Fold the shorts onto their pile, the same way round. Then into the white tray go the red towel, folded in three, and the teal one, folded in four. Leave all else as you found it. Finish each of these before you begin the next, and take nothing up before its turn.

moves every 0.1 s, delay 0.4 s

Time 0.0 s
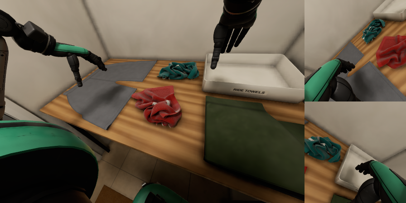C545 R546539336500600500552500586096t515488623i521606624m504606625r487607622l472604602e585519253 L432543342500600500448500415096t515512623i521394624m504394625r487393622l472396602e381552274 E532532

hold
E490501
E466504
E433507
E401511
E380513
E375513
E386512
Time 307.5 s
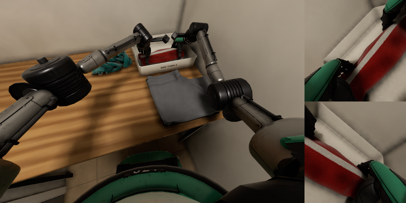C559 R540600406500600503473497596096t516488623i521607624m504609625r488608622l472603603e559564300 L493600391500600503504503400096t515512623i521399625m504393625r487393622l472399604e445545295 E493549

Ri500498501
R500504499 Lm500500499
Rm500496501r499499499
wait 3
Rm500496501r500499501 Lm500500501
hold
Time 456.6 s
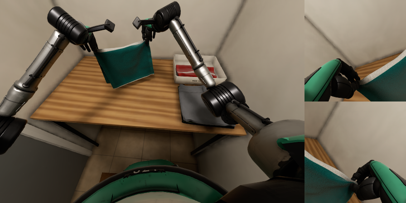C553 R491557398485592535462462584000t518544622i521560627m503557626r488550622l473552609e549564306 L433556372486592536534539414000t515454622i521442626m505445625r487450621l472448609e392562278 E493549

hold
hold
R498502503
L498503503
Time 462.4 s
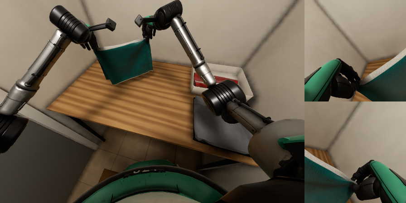C553 R491556400483592536461460583000t518544622i521561627m504556626r488550622l473552609e550564306 L433555373485591538534541415000t515454622i521442626m505445625r487450621l472448609e393561278 E493549

hold
hold
hold
hold
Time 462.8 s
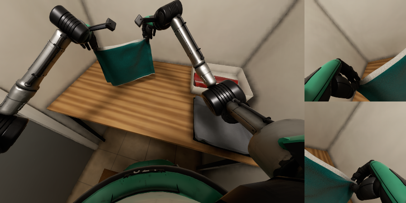C553 R491556400483592536461460583000t518544622i521561627m504556626r488550622l473552609e550564306 L433555373485591538534541415000t515454622i521442626m505445625r487450621l472448609e393561278 E493549

hold
hold
hold
hold
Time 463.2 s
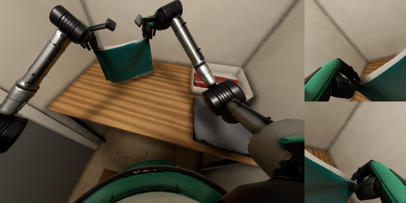C553 R491556400483592536461460583000t518544622i521561627m504556626r488550622l473552609e550564306 L433555373485591538534541415000t515454622i521442626m505445625r487450621l472448609e393561278 E493549

hold
hold
hold
hold
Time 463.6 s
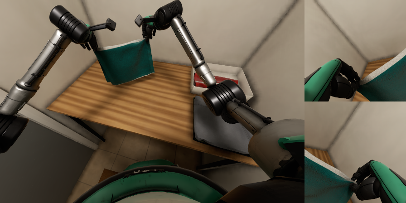C553 R491556400483592536461460583000t518544622i521561627m504556626r488550622l473552609e550564306 L433555373485591538534541415000t515454622i521442626m505445625r487450621l472448609e393561278 E493549

hold
hold
hold
hold
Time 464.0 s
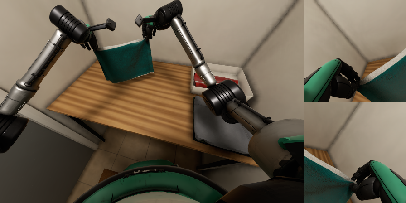C553 R491556400483592536461460583000t518544622i521561627m504556626r488550622l473552609e550564306 L433555373485591538534541415000t515454622i521442626m505445625r487450621l472448609e393561278 E493549

hold
hold
hold
hold
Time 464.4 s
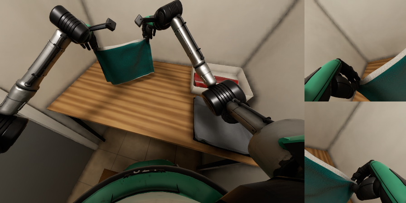C553 R491556400483592536461460583000t518544622i521561627m504556626r488550622l473552609e550564306 L433555373485591538534541415000t515454622i521442626m505445625r487450621l472448609e393561278 E493549

hold
hold
hold
hold
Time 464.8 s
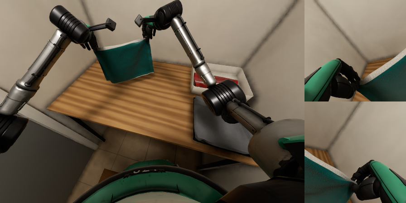C553 R491556400483592536461460583000t518544622i521561627m504556626r488550622l473552609e550564306 L433555373485591538534541415000t515454622i521442626m505445625r487450621l472448609e393561278 E493549

hold
hold
hold
hold
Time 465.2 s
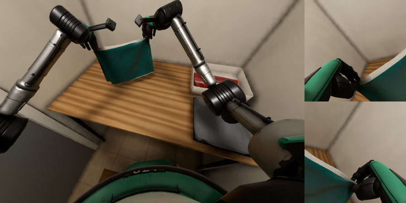C553 R491556400483592536461460583000t518544622i521561627m504556626r488550622l473552609e550564306 L433555373485591538534541415000t515454622i521442626m505445625r487450621l472448609e393561278 E493549

hold
R498504503501500500500 L498505502501500500500
R497508504 L498509503
R497513504502500501500 L498513504501500501500
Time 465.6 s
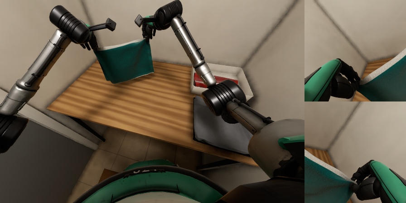C553 R491556400483592536461460583000t518544622i521561627m504556626r488550622l473552609e550564306 L433555373485591538534541415000t515454622i521442626m505445625r487450621l472448609e393561278 E493549

R497516504502500502500 L498516504502500501500
R498518504503501502500 L498520503503500501500
R498519504503501502500 L498521503503501501500
R498519503 L498521502502501501500
R498518502501500501500 L498519501
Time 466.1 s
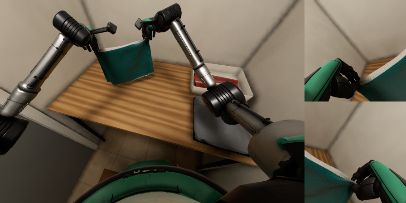C553 R491558400483591538461458582000t518544622i521561627m504556626r488550622l473552609e550565306 L433557374484590540534543416000t515454622i521442626m505445625r487450621l472448609e392563277 E493549

R499517500 L500518500501500500500
R501516497 L501517497
R503515493 L503516492
R505515489 L505515488
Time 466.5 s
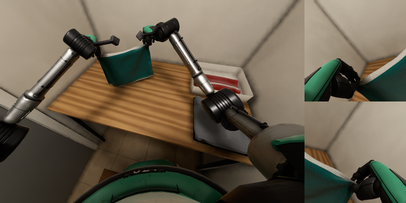C553 R490565401481589542463454581000t518544622i521561627m504557626r488550622l473552609e551570303 L432565375483589543532546417000t515454622i521442626m505445625r487450621l472448609e391566274 E493549

R505514487500500500500 L506514486
R506514486 L506514486e503504499
R505514487 L505514487
R505513488 L505513487
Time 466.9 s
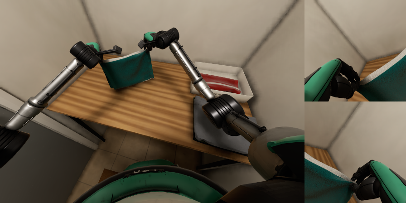C553 R491571399481588542463453580000t518544622i521561627m504557626r488550622l473552609e553574299 L433572372483588544532547418000t515454622i521442626m505445625r487450621l472448609e391569271 E493549

R505512488 L505513487499500500500
R506512487499500500500 L505512487
R506512487 L505513487498500500500
R505512488499500499500 L505513487
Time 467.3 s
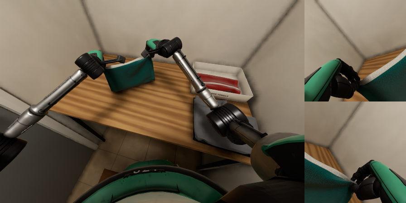C553 R494577392481588543463453580000t518544622i521561627m504557626r488550622l473552609e557580294 L436577366483588544532547418000t515454622i521442626m505445625r487450621l472448609e389571267 E493549

R505513489 L505513488
R504514489498500500500 L504514489
R504515490 L504515489499500499500
R504515490 L504515490
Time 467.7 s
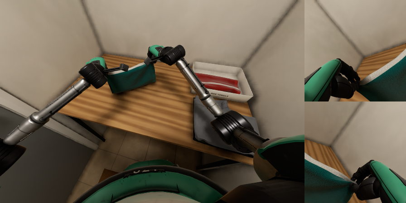C553 R497581386481589542463453580000t518544622i521561627m504557626r488550622l473552609e562584289 L439581360483589543532546417000t515454622i521442626m505445625r487450621l472448609e389573264 E493549

R503514491499500499500 L504515491499500500500
R503513493 L503513493499500500500
R502511496 L501511495
R501508498499500500500 L500508497e507503507
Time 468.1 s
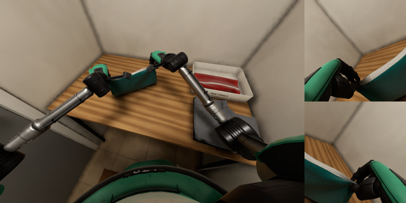C553 R500586380481589541463455581000t518544622i521561627m504557626r488550622l473552609e565587284 L442586354484589542533545417000t515454622i521442626m505445625r487450621l472448609e388575261 E493549

R499506500 L499506499499500500500
R499504501
hold
hold
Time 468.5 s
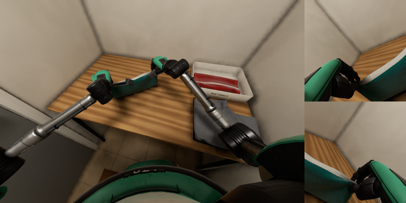C553 R502591376482590540462456581000t518544622i521561627m504557626r488550622l473552609e568589280 L443591350484590541533544417000t515454622i521442626m505445625r487450621l472448609e388576258 E493549

hold
hold
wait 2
L499502501
hold
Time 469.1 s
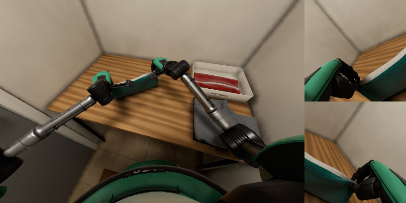C553 R502592376482590540462456582000t518544622i521561627m504557626r488550622l473552609e568589279 L444592349484590541533544416000t515454622i521442626m505445625r487450621l472448609e388576258 E493549

R499503501 L499503500
R500505499499500500500 L500506499
R501509497498500499500 L501509497498499499500
R502511496497501499500 L502511496497499499500
R503513495497501499500 L503513494497500499500
R504515493496500498500 L504516493496500498500
R505516492495500498500 L504516492495500498500
R505517492495500498500 L504516492495500498500
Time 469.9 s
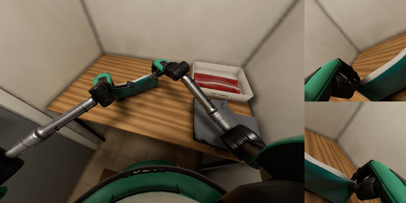C553 R502594374483591538462458582000t518544622i521561627m504557626r488550622l473552609e569589278 L445594348485591539534542416000t515454622i521442626m505445625r487450621l472448609e388576258 E493549

R504517492495500498500 L505516492496500498500
R504516492495500498500 L504517492495500498500
R504515492495500498500l500499500 L504516491495500498500
R504516493495500498500 L504516491495500498500
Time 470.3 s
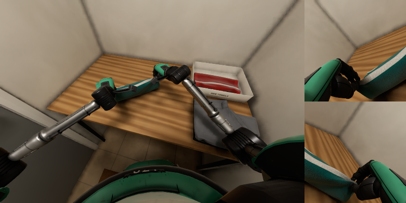C553 R505599370485593533462464585000t518544623i521561627m504556626r488550622l473552609e570590276 L447599344487593534534536413000t515454622i521442626m505445625r487450621l472448609e389578257 E493549

R504516493495500498500 L504516492495500498500
R504516492495500497500 L504516492495500498500
R504515491495500497500 L504516492495500498500e510506505
R504515492495500498500 L504516491494500498500
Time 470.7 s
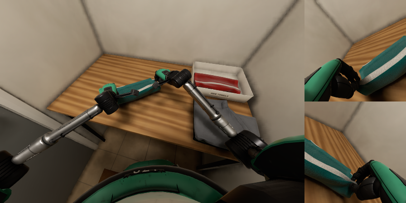C553 R507605366488596527461471587000t518544623i521560627m504556626r488550622l473551609e573590273 L449605340489596528535529411000t515454622i521442626m505445625r487450621l472448609e390580255 E493549

R504515493495500498500 L503515492494500498500
R504513494495500498500t503535479 L503514493495500498500
R502511495496500498500 L502511495496500498500
R501508497497500498500 L501508497
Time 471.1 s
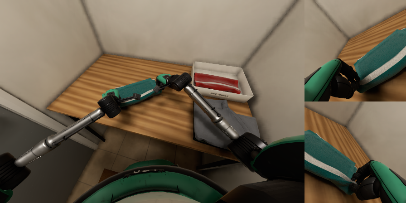C553 R510611362491598520460478589000t518544623i521560627m504556626r488550622l473551609e574591271 L452612335492598520536522409000t515454622i521442626m505445625r487450621l472448609e391581254 E493549

R500506499498500499500 L500505499
L499503500499500500500
hold
hold
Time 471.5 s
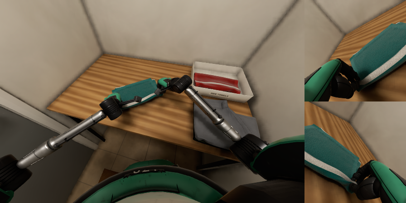C553 R511616358494599514459485590000t518543623i521560627m504556626r488550622l473551609e576591270 L454616332495599514536515408000t515454622i521442626m504445625r487450621l472448609e392583253 E493549

R499502500499501500500
R500502499 L498503501
R500502498500502500500 L498503502500501500500
R500503496500502500500 L497504502500502500500
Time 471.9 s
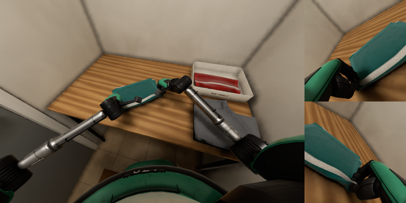C553 R512617358494599513459486590000t518543623i521560627m504556626r488550622l473551609e576591270 L454616331495599513536514408000t515454622i521442626m504445625r487450621l472448609e392583253 E493549

R500503495499502500500 L497504502500503500500
R501504495499503500500 L497504502500503499500
R501505495 L497505501499503500500
R500505495500502500500 L497505501499502500500
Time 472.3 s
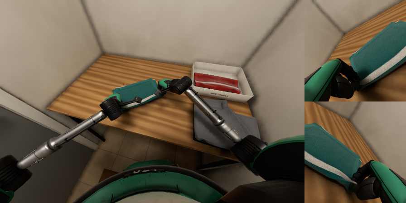C553 R512617357495599513461486591000t518543623i521560627m504556626r488550622l473551609e576591269 L454617332495599513535514408000t515454622i521442626m504445625r487450621l472448609e392583253 E493549

R500505495500503500500e516497486 L498505502500502500500
R500506495499503500500 L497506502500502500500
R500506496499503500500 L497507501500502500500
R500506497 L497507501
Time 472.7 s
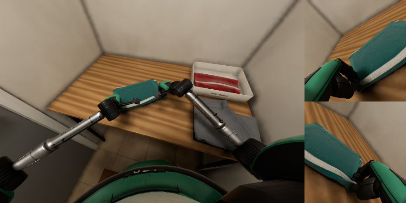C553 R513617354495599513464486592000t518543623i521560627m504556626r488550622l473551609e576592267 L453618332495599513531514406000t515454622i521442626m504445625r487450621l472448609e390582252 E493549

R500507497500502500500t503535479 L498507501500501500500
R500507497 L498507501
R499506498500502500500 L498506501500501500500
L498505501
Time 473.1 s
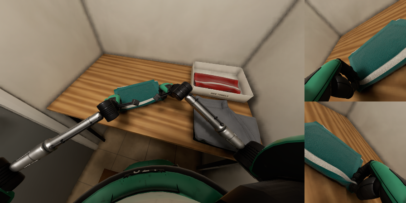C553 R513619351495599513468486594000t518543623i521560627m504556626r488550622l473551609e577592265 L452619332496599514529514405000t515454622i521442626m504445625r487450621l472448609e389581251 E493549

hold
R499503501
hold
hold
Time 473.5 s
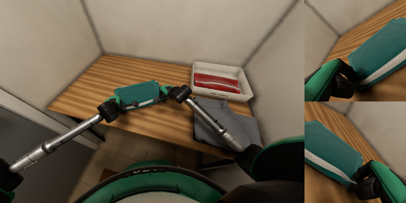C553 R514621350495599513470486594000t518543623i521560627m504556626r488550622l473551609e577593262 L452621332496599514528515405000t515454622i521442626m504445625r487450621l472448609e389581250 E493549

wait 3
R499502501
hold
hold
L499502501499501500500t505468481
Lt504477488i499519492m500508496r500498500l500498500
L499502501499500499500t501495498i499509497m500502499r500495500l500495500
L499503500498500499500t500508502i499502499m500498500r500493500l501494500
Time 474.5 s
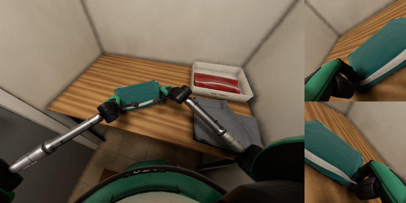C553 R514621350495599513470486594000t518543623i521560627m504556626r488550622l473551609e577593262 L452621332496599514528515405000t515454622i521442626m504445625r487450621l472448609e389581250 E493549

L499503499t499514502i498497499m500495500r500491500l500493500
L499502499498500500500t499511502i499500499m500498499r500496500l500496500
L500502499498500500500t500511501i499494500m500494500r500494500l500493500
L500502499t500503500i500497500m500497500r500497500l500496500
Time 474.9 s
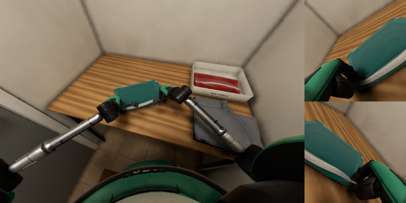C553 R514621350495599513470486594000t518543623i521560627m504556626r488550622l473551609e577593262 L452621332497599513527514405000t516455622i523442626m504444626r487448621l472446609e389581250 E493549

L500501498499500499500t500506500i500493500m500493500r500492500l500492500
L499500498498500499500t500501500i500498500m500498500r500497500l500497500
L499498498t500506500i500493500m500494500r500493500l500493500
L500496497499499500500t500502500i500498500m500498500r500498500l500498500
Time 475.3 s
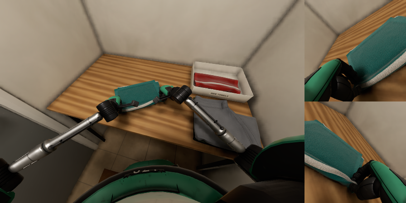C553 R514621350495599513470486594000t518543623i521560627m504556626r488550622l473551609e577593262 L453621331497599510527511404014t515468624i521440625m504440625r487440621l472438609e389581251 E493549

L501494497499499500500t500506500i500494500m500494500r500494500l500494500
L500494497499499500500t500502500i500498500m500498500r500498500l500498500
L500493498499499500500t500504500i500496500m500496500r500496500l500496500
L500493498498499499500i500498500m500498500r500498500
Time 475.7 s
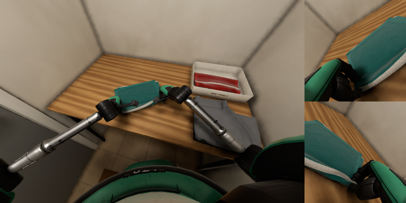C553 R514621350495599513470486594000t518543623i521560627m504556626r488550622l473551609e577593262 L453620330498600509527509404024t515473624i521434625m504434625r487433621l472431609e389581250 E493549

L500493498i500498500m500498500
L499494499499499500500e508502510
L499495500
L499497500
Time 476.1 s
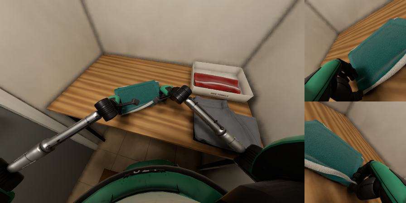C553 R514621350495599513470486594000t518543623i521560627m504556626r488550622l473551609e577593262 L454617328497600508529508405033t515477624i521429625m504429625r487428621l472427609e389581251 E493549

hold
hold
L498502501
hold
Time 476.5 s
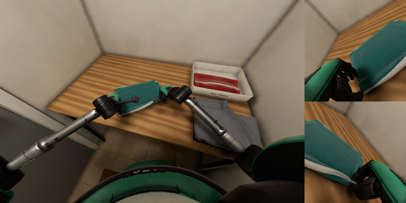C553 R514621350495599513470486594000t518543623i521560627m504556626r488550622l473551609e577593262 L454613327498600506530507405037t515479624i521427625m504427625r487427621l472425609e389580252 E493549

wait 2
L499504501500499500500i500501500
L500505501500498500500t500498500i500502500m500502500r500502500l500502500
L500507500501498500500t501495500m500501500
L500509500501497500500t500498500i500502500m500502500
L500511500501497500500t500496500i500503500r500502500l500502500
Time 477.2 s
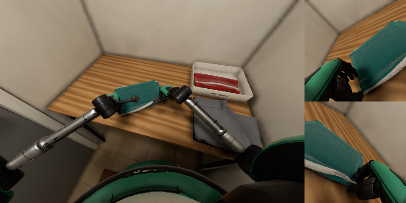C553 R514621350495599513470486594000t518543623i521560627m504556626r488550622l473551609e577593262 L454612327498600506530507405037t515479624i521427625m504427625r487427621l472425609e389580252 E493549

L501511500501497501500t501491498i500506499m500503499
L500512500501497501500t500499500i500501500m500501500
L499512501501498500500t500503500m500501500
L499512501
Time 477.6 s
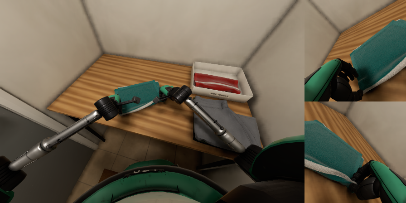C553 R514621350495599513470486594000t518543623i521560627m504556626r488550622l473551609e577593262 L454614327497600508533508406032t515476624i521429625m504429625r487428621l472427609e390581252 E493549

L499512501
L499511501
L499509502
L498508502
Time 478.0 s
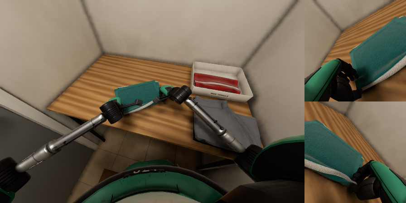C553 R514621350495599513470486594000t518543623i521560627m504556626r488550622l473551609e577593262 L455618327496600509537510408027t515473624i521432625m504431625r487430621l472428609e392583251 E493549

L498506501
L498504501
hold
hold
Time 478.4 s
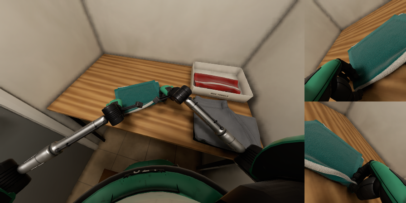C553 R514621350495599513470486594000t518543623i521560627m504556626r488550622l473551609e577593262 L455622327496600509537510408029t515475624i521431625m504431625r487430621l472428609e392584251 E493549

hold
L499503501
L499504501
L499505501
L498505501
L498505501
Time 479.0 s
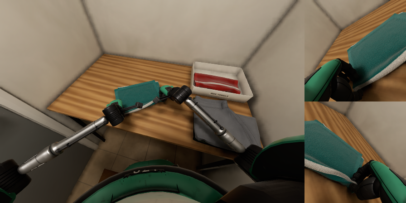C553 R514621350495599513470486594000t518543623i521560627m504556626r488550622l473551609e577593262 L455623327497600509537510408029t515475624i521431625m504431625r487430621l472428609e392584250 E493549

L498505501
L499505501
L499505501
L499505501
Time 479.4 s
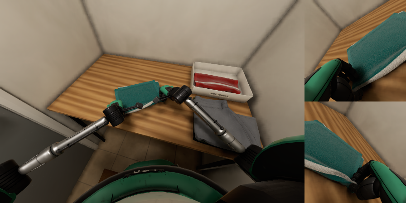C553 R514621350495599513470486594000t518543623i521560627m504556626r488550622l473551609e577593262 L455624327497600509537510408029t515475624i521431625m504431625r487430621l472428609e392584250 E493549

L499505502
L498505502
hold
hold
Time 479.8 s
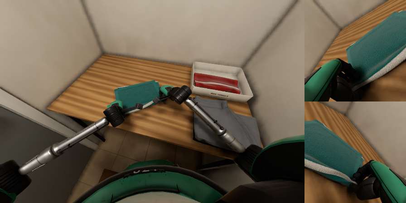C553 R514621350495599513470486594000t518543623i521560627m504556626r488550622l473551609e577593262 L455625327497600509537510408029t515475624i521431625m504431625r487430621l472428609e392584250 E493549

L499505501i501499500m500500501
hold
Lm500499501
Lt500500501i500499501
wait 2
L498505501t500498500i500501500m500501500r500505500l500505500
Li500502500m500502500r500503500l500503500
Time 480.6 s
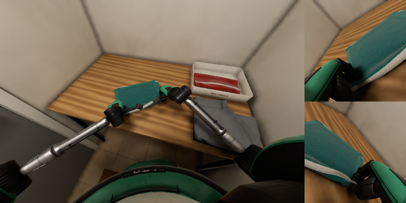C553 R514621350495599513470486594000t518543623i521560627m504556626r488550622l473551609e577593262 L455626327496599510537510408029t515475624i521432625m504431625r487430621l472428609e393585250 E493549

Lm500501500r500504500l500504500
Lt501492498i500505499m500502499r500505500l500505500
Lt502484496i500509498m500504499
Lt502479493i499512496m500506498
Lt501486495i499509497m500504499r500502500
Lt500494499i500506499l501502500
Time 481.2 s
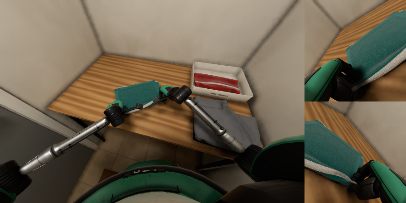C553 R514621350495599513470486594000t518543623i521560627m504556626r488550622l473551609e577593262 L455626327497599510537510408027t515474625i521433626m504432625r487434621l472432609e393584250 E493549

L498505500t500491497i500509498m500503500r500502500
Lt500490496m500504499l500502500
L498506500t501484493i500513496m500506499r500502500l500502500
Lr500502500l500502500
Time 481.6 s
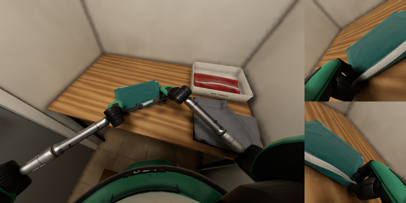C553 R514621350495599513470486594000t518543623i521560627m504556626r488550622l473551609e577593262 L455626327497599510537510408005t517458620i520439624m504437624r487438621l472436609e393584250 E493549

Lt502476488i499518493m501508498r500502500l500502500
L498505500i499519493m501508497r500502500l500502500
Lt503474485i499521491m500510496r500502500l500502500
L498506501t503473484i499522491r500502500l500502500
Lt503472484i498522491m500510496r500502500
Li497523491l500501500
L498505500m501509497r500501500l500501500
